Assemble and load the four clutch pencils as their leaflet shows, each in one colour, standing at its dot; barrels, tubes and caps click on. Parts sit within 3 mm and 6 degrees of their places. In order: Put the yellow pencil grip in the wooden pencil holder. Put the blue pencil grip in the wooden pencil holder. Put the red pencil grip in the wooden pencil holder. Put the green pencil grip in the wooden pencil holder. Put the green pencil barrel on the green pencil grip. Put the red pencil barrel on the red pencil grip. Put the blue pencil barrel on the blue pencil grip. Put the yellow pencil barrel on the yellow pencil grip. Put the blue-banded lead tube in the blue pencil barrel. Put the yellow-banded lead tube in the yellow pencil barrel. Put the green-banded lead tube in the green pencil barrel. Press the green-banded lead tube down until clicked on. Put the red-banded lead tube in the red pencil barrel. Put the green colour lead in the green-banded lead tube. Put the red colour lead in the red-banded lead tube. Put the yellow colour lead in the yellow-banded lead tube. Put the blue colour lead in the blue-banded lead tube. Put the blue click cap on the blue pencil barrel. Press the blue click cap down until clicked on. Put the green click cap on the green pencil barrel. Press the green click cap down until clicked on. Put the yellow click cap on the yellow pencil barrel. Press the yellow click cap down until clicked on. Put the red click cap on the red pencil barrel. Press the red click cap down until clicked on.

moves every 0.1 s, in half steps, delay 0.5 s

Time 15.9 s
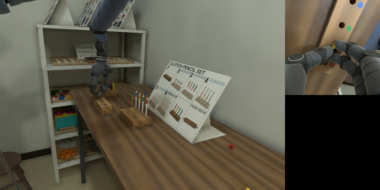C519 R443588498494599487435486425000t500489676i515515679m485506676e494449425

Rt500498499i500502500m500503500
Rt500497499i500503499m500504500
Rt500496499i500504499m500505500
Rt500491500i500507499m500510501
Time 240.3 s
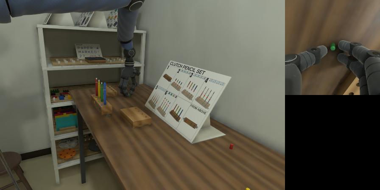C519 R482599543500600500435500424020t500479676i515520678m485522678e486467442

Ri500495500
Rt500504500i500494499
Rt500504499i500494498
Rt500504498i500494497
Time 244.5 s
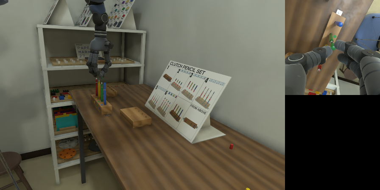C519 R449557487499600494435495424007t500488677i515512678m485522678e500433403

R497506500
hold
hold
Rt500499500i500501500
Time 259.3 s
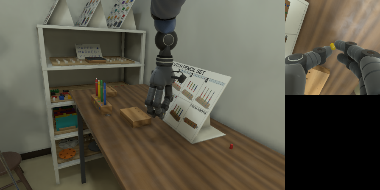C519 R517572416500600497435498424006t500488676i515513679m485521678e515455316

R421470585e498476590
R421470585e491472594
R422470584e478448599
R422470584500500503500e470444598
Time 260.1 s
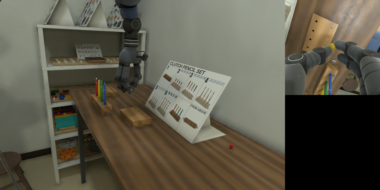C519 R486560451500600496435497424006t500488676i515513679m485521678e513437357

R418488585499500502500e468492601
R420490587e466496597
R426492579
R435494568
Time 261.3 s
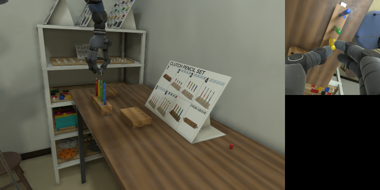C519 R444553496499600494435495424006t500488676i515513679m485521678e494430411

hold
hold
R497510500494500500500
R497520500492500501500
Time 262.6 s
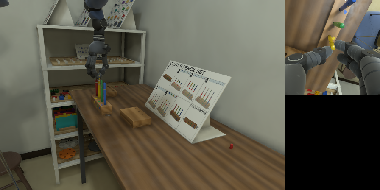C519 R443561498497599488435489424006t500488676i515513679m485521678e492434418

R497500500t500499500i500500499
R497502503t500499500i500500499
R497502503i500501500m500501500
Rt500499500i500501500m500503500
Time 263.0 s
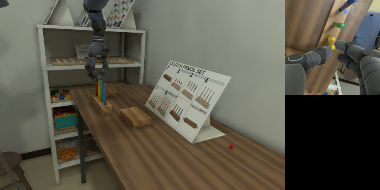C519 R443562498498599488435489425006t500488676i515513679m485521678e492435418

R499494504503500500500t500497500i500503500m500504500
R504486508507500498500t500496500i500504500m500505500
R507476514510500498500t500486500i500513500m500511500
R507472514513500497500t500479500i500520500m500519500
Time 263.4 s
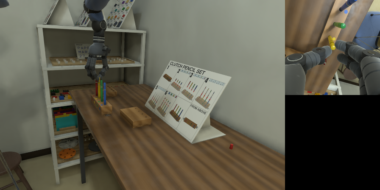C519 R443563498498599488435489425009t500487677i515514679m485521678e492435419

R507474514513500497500t500473500i500525499m500524500
R505478512511500499500t500479500i500520500
R502488510507500498500m500509500
R499498504i500505500m500500499
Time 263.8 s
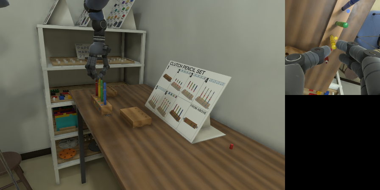C519 R444560500499600492435493424020t500481677i515519679m485527678e493434417

Rm500496500
R497500500
hold
hold
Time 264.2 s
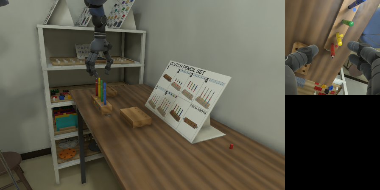C519 R445557502500600500435500424071t500454677i515544679m485550678e494433413

R504498511
R510500522e497504510
R514502527e495504512
R514502524e497506510
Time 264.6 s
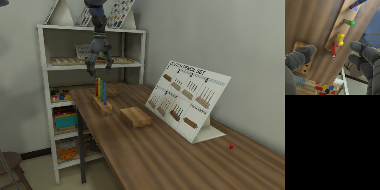C519 R446557502500600500435500424070t500453677i515545678m485546678e494433413

R508504515e501506506
R502508504503500500500
R496508499
R495506496
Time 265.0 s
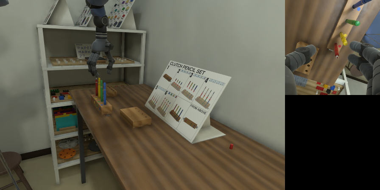C519 R448558506500600499435500424070t500453677i515545678m485546678e493433415

R494510498
R494512498i500502500
hold
Ri500504501
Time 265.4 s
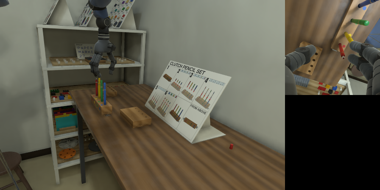C519 R449559508500600500435500424070t500453677i515544678m485546678e493434415

R497508497501500498500i500504502
hold
R497508500
Ri500503503
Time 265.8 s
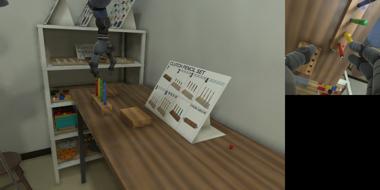C519 R448560507499600500435499424069t500453677i515544677m485546678e493434416

R497506500t500505500i500497502m500495500
R496502499t500512500i500489501m500488500
R496496499t500512500i500488501m500488500
R496488499t500513500i500488500m500488500
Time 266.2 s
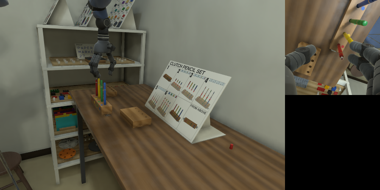C519 R449559507499600499435499424070t500453677i515545677m485546678e493434416

R497480497t500513500i500488500m500488500
R503470490t500511500i500488500m500488500
R511466481500498500500t500505498i500496499m500496499
R525476464500496500500t500514495i500489497m500489497
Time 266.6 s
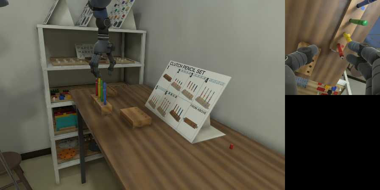C519 R448559507500600499435499424052t500462677i515537678m485537678e493434416

R539492447500494500500t500504499i500497499m500497499
R553500430500494500500t500510497i500492498m500492498e536498423
R562500419500494500500t500495502i500503501m500503501e538496411
R566498412500494500500t500495502i500502501m500502501e537498403
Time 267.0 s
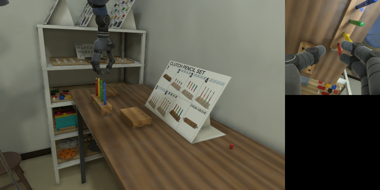C519 R450554505500600500436500424027t500475677i515524678m485525678e494431412

R569500409498494499500i500503502m500503502e537504400
R569502409498494499500e532508399
R570502410498494499500e528508398
R571506409498492499500e525512398
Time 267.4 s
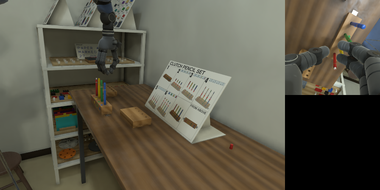C519 R461554492500600501439500421013t500484674i515519676m485519676e501430396

R570510410497492500500e524516400
R569516412497494500500e521520403
R570518413498494499500e517522402
R570520413498494499500e513526404
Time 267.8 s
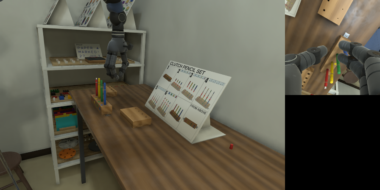C519 R476554473500600501443501418022t500478676i515522678m485522678e507430374

R569522412498494499500e510528404
R569522412498494499500e507530407
R569522412498492499500e505530407
R569522412498492499500e500530409
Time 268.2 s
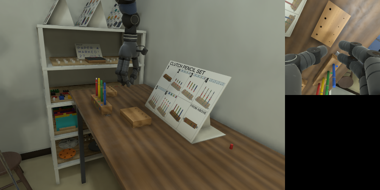C519 R491558454500600501447500415022t500477676i515522678m485522678e512434353

R570522413500494497500e497530414
R570522413500494497500e494532417
R569522412498494499500e493534418
R569522412498494499500e490534421
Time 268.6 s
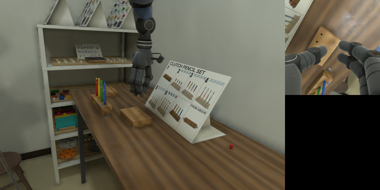C519 R507563435499600500451500413022t500477676i515522678m485522678e513440333

R570520413498494499500e489534429
R570522413498492499500e488534433
R573522415500492497500e488532440
R580524426500492497500e494548451
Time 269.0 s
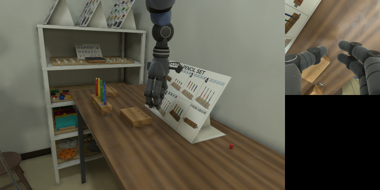C519 R522568417499600501456500410022t500477676i515522678m485522678e512446314

R588526438498492499500e501554467
R597532459e510538501
R604530482497496497500
R604528509498498496500
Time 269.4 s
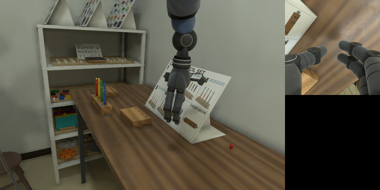C519 R538573399499600501461500408022t500477676i515522678m485522678e509452299

R602528528
R593526541
R584522549
R573520553e529532584
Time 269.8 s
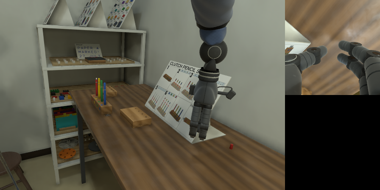C519 R558580390498600500465500406022t500477676i515522678m485522678e510459298

R564518551
R549518544
R533514535e516534555
R513510522e509534523
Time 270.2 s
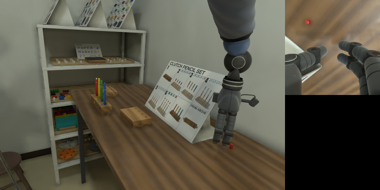C519 R578586396499600500465500406022t500477676i515522678m485522678e516461315

R502504510e507528511
hold
hold
R496498502
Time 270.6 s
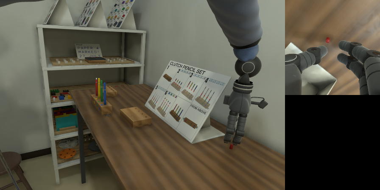C519 R590591405499600500465500406022t500477676i515522678m485522678e520467328

hold
R497500500
R496510499
R496520499
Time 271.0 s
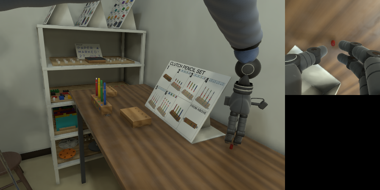C519 R590592406500600500465500406022t500477676i515522678m485522678e521470328

R496524499
R497520500
R496514502
R496510502
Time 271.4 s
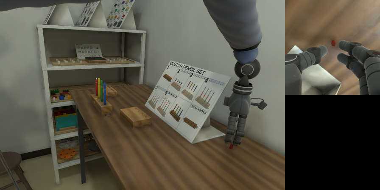C519 R590594406500600500465500406022t500477676i515522678m485522678e521470328

hold
hold
hold
hold
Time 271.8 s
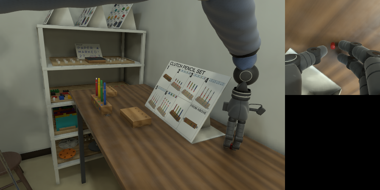C519 R590598406500600500465500406022t500477676i515522678m485522678e521473329

Rt500501500i500499500
Rt500511500i500491500
hold
Rt500508500
hold
Rt500502500i500497499
Rt500503500i500495499
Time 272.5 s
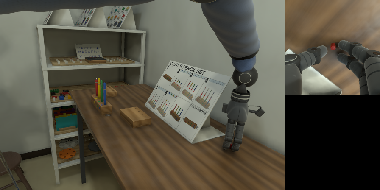C519 R590599406500600500465500406021t500478676i515521678m485522678e521473329

Rt500504500i500494499
Ri500493498
Rt500504499
Rt500504498i500492497
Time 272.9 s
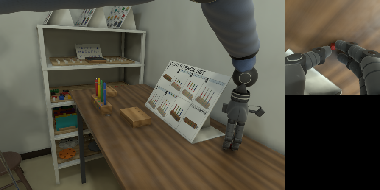C519 R590599406500600500465500406009t500487677i515514679m485522678e521473329

hold
hold
R496484499
R496470499
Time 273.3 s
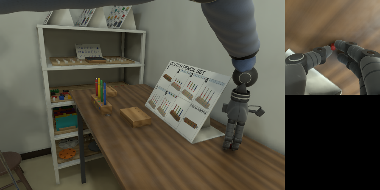C519 R590599406500600500465500406007t500488678i515513679m485522678e521473329

R493456496
R484450492
R465454479
R447464466
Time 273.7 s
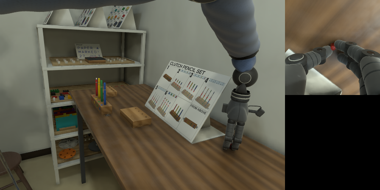C519 R590599406500600500465500406007t500488677i515513679m485522678e521473329

R429470454
R416472448e477494418
R407470449e473492417
R401466456
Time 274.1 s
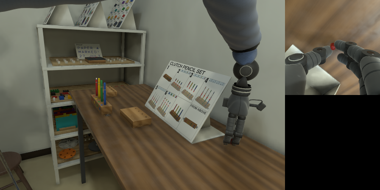C519 R586590404500600501465501406007t500488677i515513679m485522678e520469323

R395466472
R391466490
R395466514497504503500
R400468536497506503500e501484508
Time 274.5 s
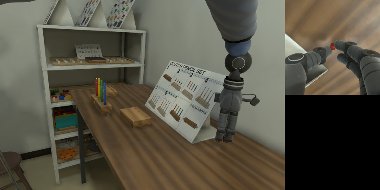C519 R573585395501600501465501406007t500488677i515513679m485522678e514467304

R407470558497508503500e510476532
R412472570497508503500e516476550
R418474580497506503500e520474564
R419476584499506502500e515452575
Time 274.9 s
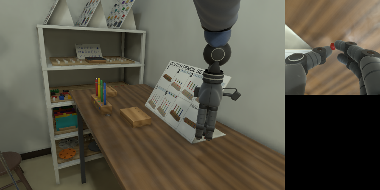C519 R552578390502600501465501406007t500488677i515513679m485522678e510467293

R424476585500506503500e513448581
R425476583500506503500e513460578
R422476584500506503500e513472581
R424476585499506502500
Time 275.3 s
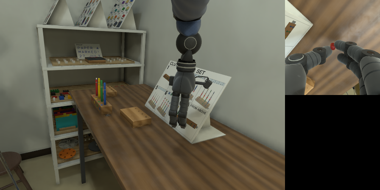C519 R533572402501600499459500409007t500488677i515513679m485522678e512461301

R422476584499506502500
R424476585500506503500e505474588
R424476582502506501500e492448590
R424474582500506500500e489446595
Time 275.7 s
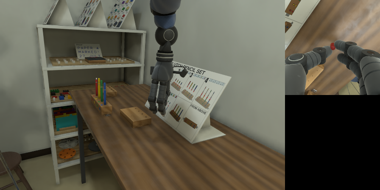C519 R516567421501600498455498411007t500488677i515513679m485522678e515451319

R424474582500506500500e489464595
R425476583500508503500e491482589
R425476583500508503500e490486590
R425476580499506502500e488488592
